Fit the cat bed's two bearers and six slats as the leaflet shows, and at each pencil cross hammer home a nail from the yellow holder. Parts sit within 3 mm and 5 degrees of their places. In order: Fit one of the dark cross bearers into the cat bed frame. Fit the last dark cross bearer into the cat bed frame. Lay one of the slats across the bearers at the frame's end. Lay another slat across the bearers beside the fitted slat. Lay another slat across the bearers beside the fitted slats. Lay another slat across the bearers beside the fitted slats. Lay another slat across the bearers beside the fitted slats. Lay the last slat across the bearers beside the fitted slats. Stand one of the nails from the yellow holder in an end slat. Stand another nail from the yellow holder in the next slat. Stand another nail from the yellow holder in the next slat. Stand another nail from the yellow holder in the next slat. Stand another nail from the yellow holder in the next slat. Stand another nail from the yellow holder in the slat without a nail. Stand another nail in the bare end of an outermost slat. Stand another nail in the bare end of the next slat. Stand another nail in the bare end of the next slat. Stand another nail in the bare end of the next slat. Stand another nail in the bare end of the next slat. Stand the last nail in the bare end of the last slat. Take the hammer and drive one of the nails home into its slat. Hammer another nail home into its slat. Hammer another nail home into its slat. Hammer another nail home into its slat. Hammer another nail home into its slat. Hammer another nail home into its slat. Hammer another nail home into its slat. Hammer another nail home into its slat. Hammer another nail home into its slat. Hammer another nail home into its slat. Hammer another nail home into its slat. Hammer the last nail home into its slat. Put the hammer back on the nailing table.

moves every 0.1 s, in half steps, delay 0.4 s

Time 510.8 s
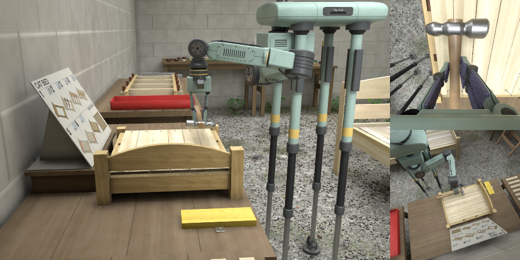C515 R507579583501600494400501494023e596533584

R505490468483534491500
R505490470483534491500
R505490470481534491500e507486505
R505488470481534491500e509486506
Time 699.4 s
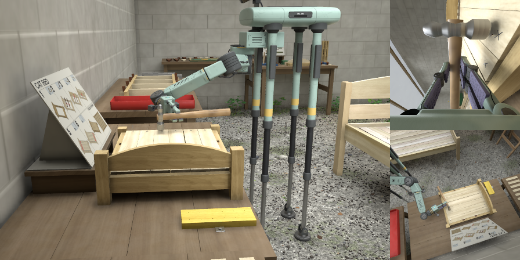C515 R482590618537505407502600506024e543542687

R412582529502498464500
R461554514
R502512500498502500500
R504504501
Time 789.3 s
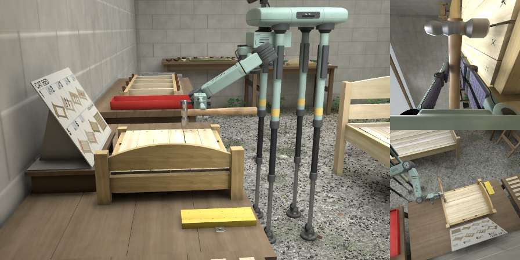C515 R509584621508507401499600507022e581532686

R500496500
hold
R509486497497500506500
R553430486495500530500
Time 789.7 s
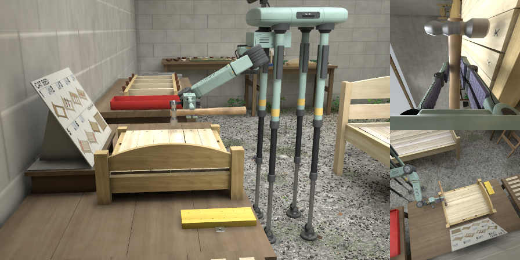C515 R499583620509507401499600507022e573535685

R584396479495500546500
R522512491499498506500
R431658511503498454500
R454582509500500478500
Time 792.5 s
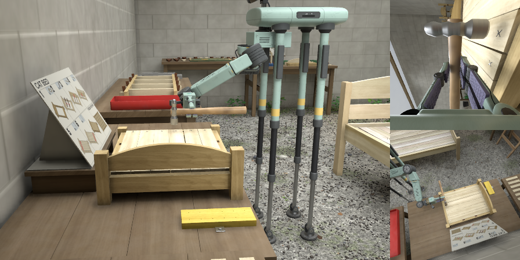C515 R500583620509507401498600506022e572534685

hold
R500494500
R500482500
R500472500
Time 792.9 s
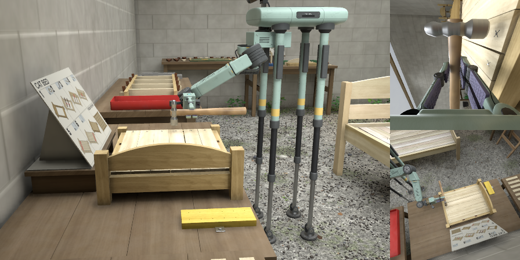C515 R499583620509507401499600507022e572534685

R500466500
R500470500
R500480500
hold
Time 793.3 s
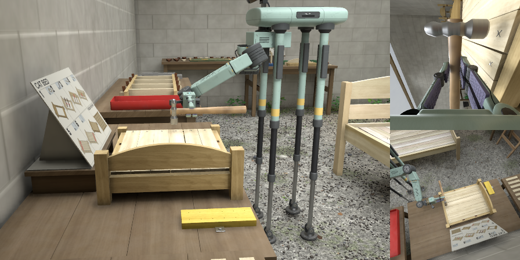C515 R499581620509507401499600507022e572533686

hold
hold
B506500500
B517500500
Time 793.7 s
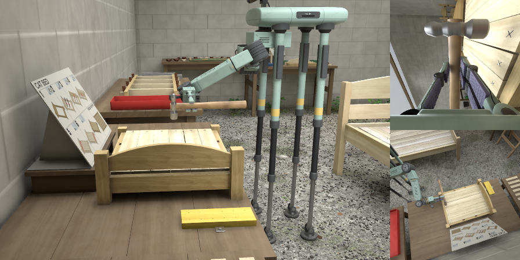C515 R499577620509507401499600507022e573530686

B526501500
B526501500
B515500500
hold
hold
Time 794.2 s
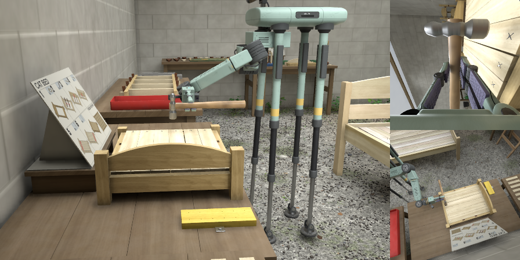C515 R497577620509507401499600507022e571530686

hold
hold
hold
hold
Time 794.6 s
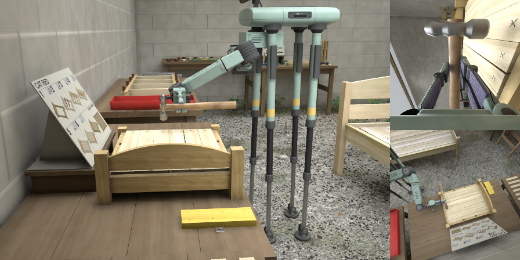C515 R489577619509507401499600507022e563530685

hold
R486500500
R470504499
R445508499
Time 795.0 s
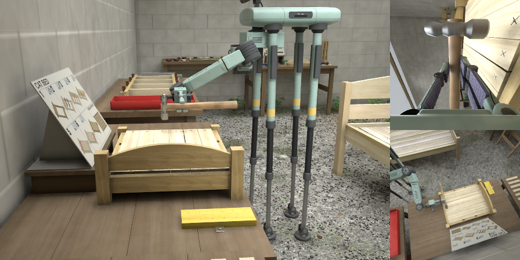C515 R490577619509507401499600507022e564530685

R430512497
R413512496
R409516498500500500500
R407514497
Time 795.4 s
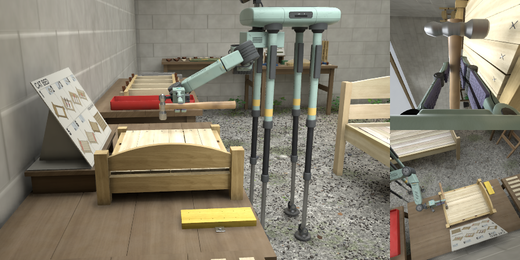C515 R487577619509507401499600507022e561531685

R415514499
R433510499498500502500
R458504499
R478500499
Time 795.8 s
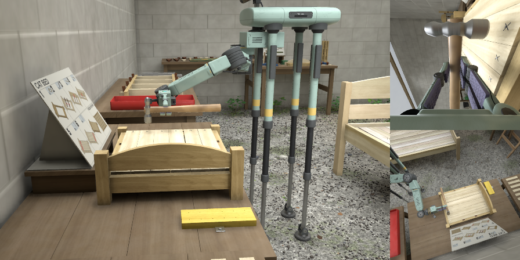C515 R471580618510507401499600507022e546538687

hold
hold
hold
R551430488497500530500
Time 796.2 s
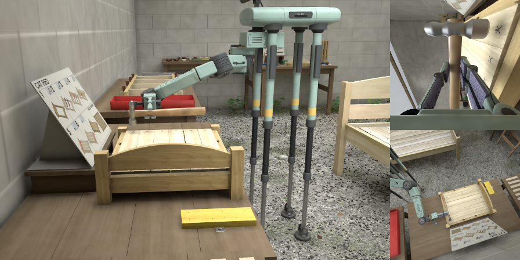C515 R457583617511507401499600507022e533544691

R586388479494500548500
R537480486498500514500
R440642509504500460500
R418656519503500456500
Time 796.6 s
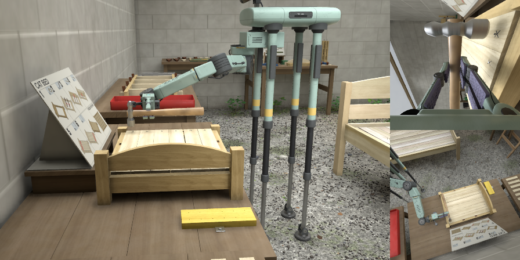C515 R456583617511507401499600507022e532544691

R503484505497500506500
R582346491499504546500
R549412487499502522500
R454590507505502468500
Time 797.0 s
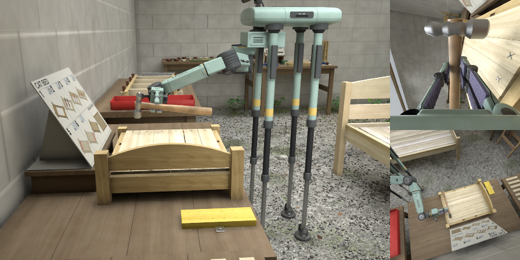C515 R461583615510508401493599507022e537544689

R410670520508502449500
R489516506501500496500e489500504
R576356492499504544500e606404470
R563388488499502530500e585420477
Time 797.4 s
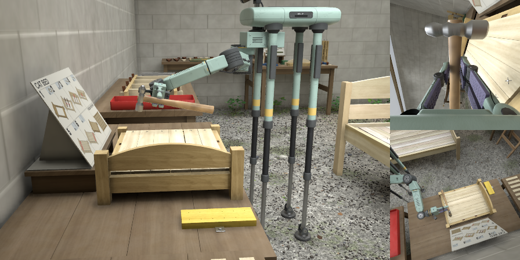C515 R467571614510505401481598503022e545538687

R471560505505502479500e456534511
R406676519508500447500e379604537
R468558509501500484500e460532512
R560378491496504538500
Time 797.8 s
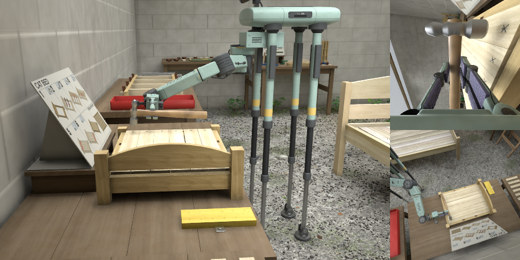C515 R463577615510506401485599504022e541540688

R575368486502504537500
R494514499501498492500
R412670518504498448500
R449594514500502474500
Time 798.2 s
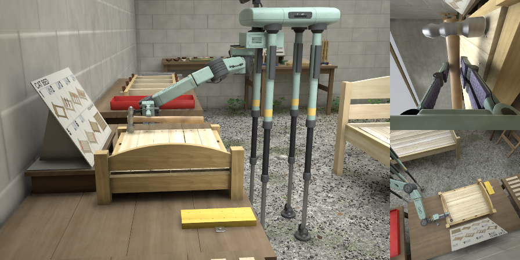C515 R457589617512504401497600503023e531548691

R545406495495502532500
R585346485501504545500
R513476496504502503500
R421654516510502451500
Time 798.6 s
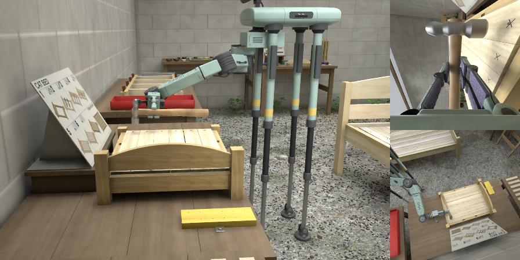C515 R459588616511507401498600507022e533546690

R435626516504500462500
R529440498495500517500
R587342486501504547500e621390467
R532440491502502512500e538452490
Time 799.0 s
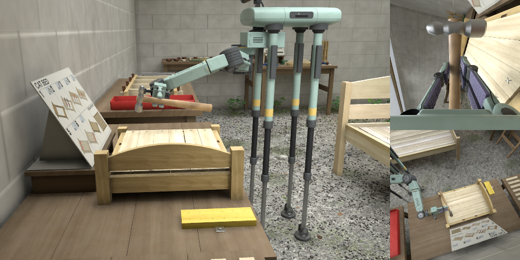C515 R466574614509506401483598504022e543538687

R435626512509500459500e413572527
R420654520507500455500e398588530
R508482503499500506500e515486496
R583346489502504549500
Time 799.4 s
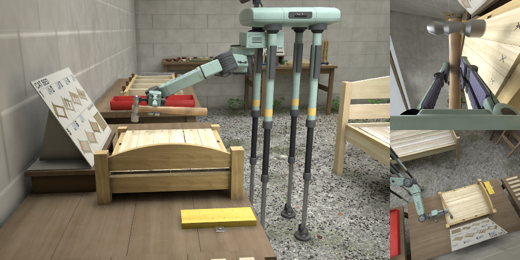C515 R466574615510505401482598503023e543538688

R549408487498502526500
R456586507502498472500
R412670518504500450500
R485520506497500495500
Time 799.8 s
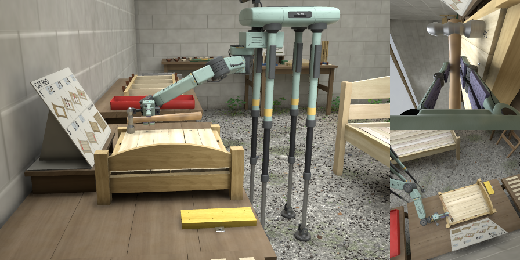C515 R458587617510506401495600505023e533545690

R577356490503504545500
R565382486501502533500
R475550504503500482500
R408678520505500446500
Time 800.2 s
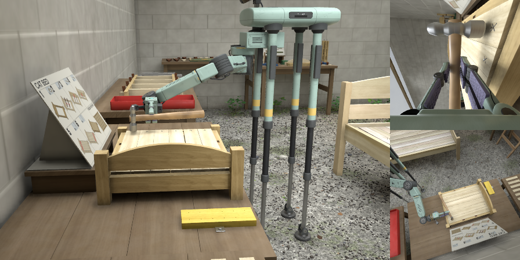C515 R457590616512503401499600503023e531548691

R466558509499500484500
R562374492497502542500e589414476
R576364484504504539500e606400470
R492516499501500492500
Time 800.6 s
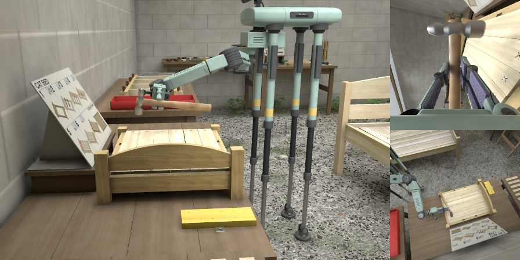C515 R464578615510508401487599507023e540540688

R412672518504500448500
R447598514500500472500
R547398495495502532500
R586348483503504543500
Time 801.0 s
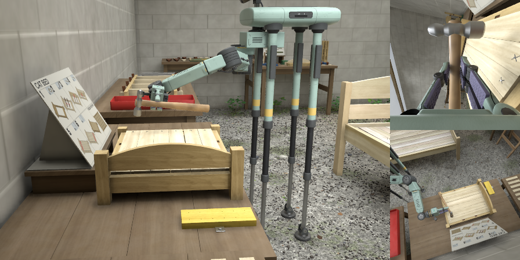C515 R467571614509507401480598505023e545535687

R515472494499500506500
R423656516503498454500
R433628516502500464500
R527440498495502517500
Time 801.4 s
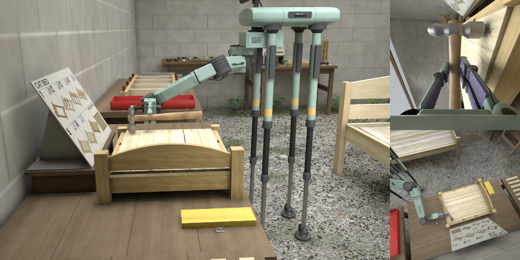C515 R460583616509506401491599506023e537542689

R585334485503504547500
R527400496502500514500
R436542518507500467500
R419598524506502460500
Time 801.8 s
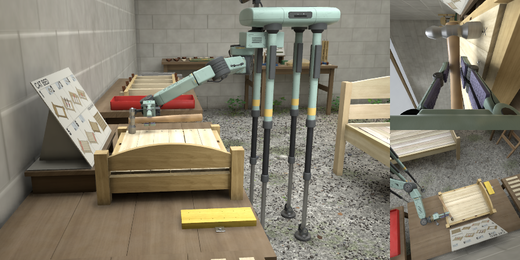C515 R456590616511503401498600503024e530548691

R468556511501500482500
R504514503e491508503
Re496496501
R498502500
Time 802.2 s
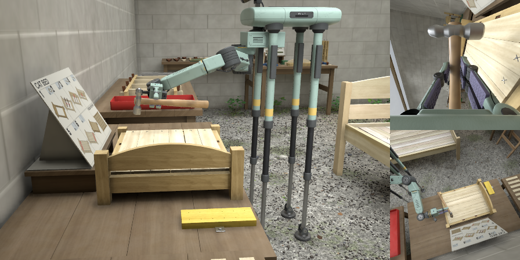C515 R461576616510507401491599506023e538539689

hold
hold
hold
R521420473491524533500
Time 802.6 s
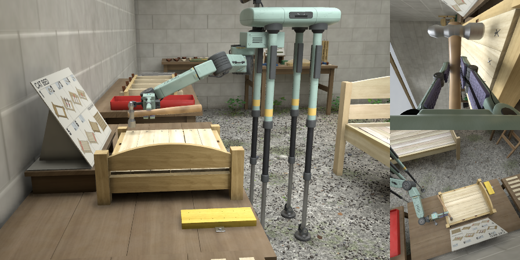C515 R457583617510507401499600507023e532543691

R535376457487542555500
R521502483496534510500
R479670527506514452500
R481576515501504482500
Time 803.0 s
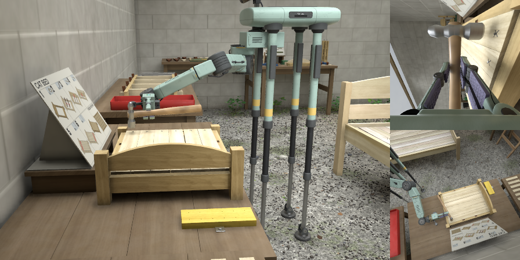C515 R456584617510507401499600507023e532543691

R520372479493500541500
R515442492500500514500
R482624523504500460500
R482572513501500482500
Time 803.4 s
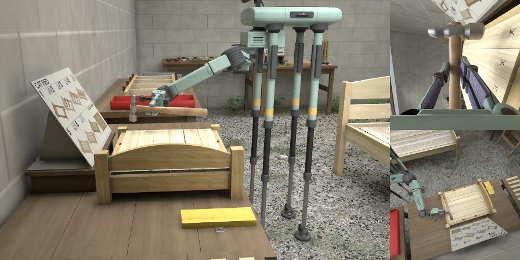C515 R459586615489507401496600507023e544540687

R522374477493498541500
R518442491502500512500
R480624523505500458500
R479572515499502484500e473520504
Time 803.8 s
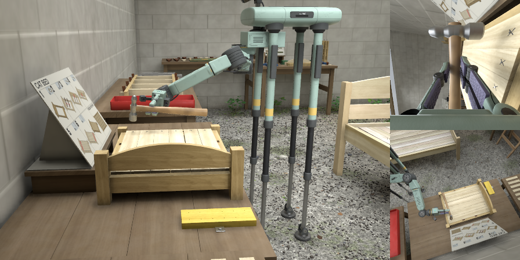C515 R459586615489507401496600507023e545540687

R524372479491500541500
R520442491502500511500
R478622523506500460500
R478572513501502484500
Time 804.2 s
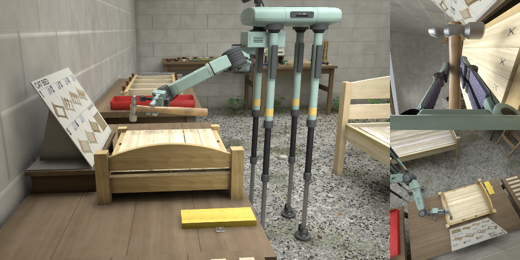C515 R459586615489507401496600508023e545540687

R524360477493500543500
R528368490500500522500
R488516524504500472500
R462608534503500458500
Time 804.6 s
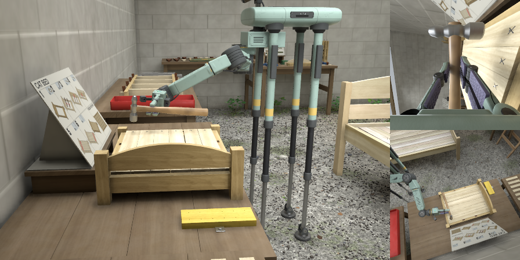C515 R459586615489507401496600507023e544540687

R481570515
R504516503
R504504501
hold
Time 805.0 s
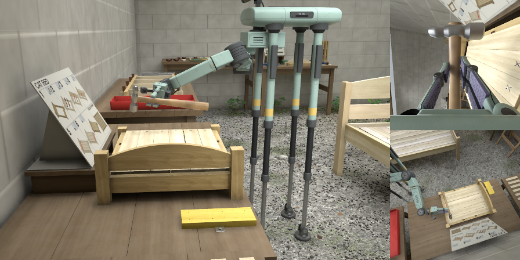C515 R460574615488506401490599507023e548533687

R500498500500500500500
R502496500
hold
hold
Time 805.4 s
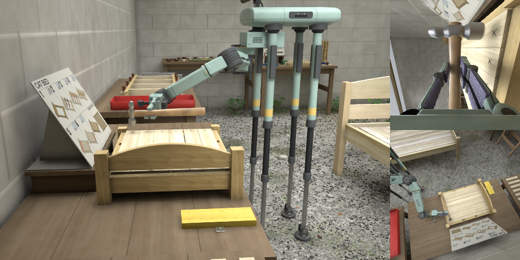C515 R458583617489506401499600507023e544537687

hold
R515418480495504534500
R523374467492506553500
R510502487499504508500
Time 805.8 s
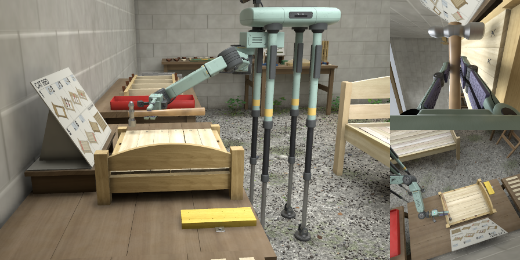C515 R458584617489507401499600507023e544537687

R482670525506502452500
R488568512501502484500
R517366480493500543500e545444499
R515438492500500512500e516464501
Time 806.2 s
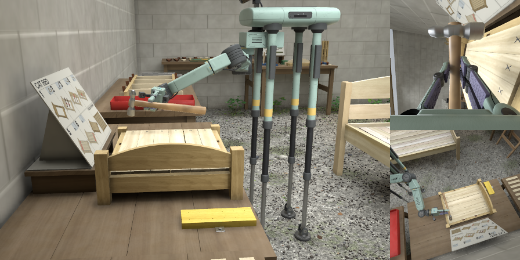C515 R460570613486502401480598504023e551533687

R484630524505500456500
R484574512501500484500
R515370480493500543500
R515438492502500512500
